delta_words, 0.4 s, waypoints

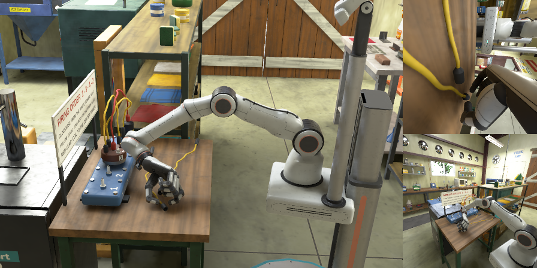R -126 985 1447, 1 58 -82, 100 0 1, 16, tips 24 40 155, 24 93 157, 9 62 105, -14 57 94, -30 55 84. Base. Camera 1007, 1 43 90, 100 -2 0

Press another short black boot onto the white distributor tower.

R down 13 near 4 tipaway 0 close 1t500500500i500500500m500500500r500500500l500500500 B500500500
